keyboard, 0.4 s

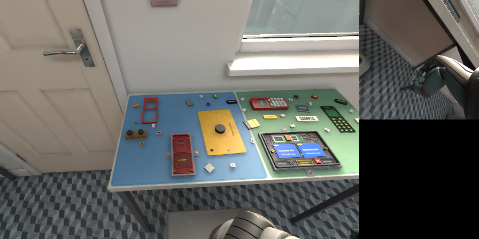R 533 652 70, 0 100 0, 1 0 100, 3, tips 15 27 91, 16 47 92, 5 37 54. Base. Head -3 48. Camera 1326, 0 74 67, 100 0 0

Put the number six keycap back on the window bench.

> d31 r91 w25 e11 x3
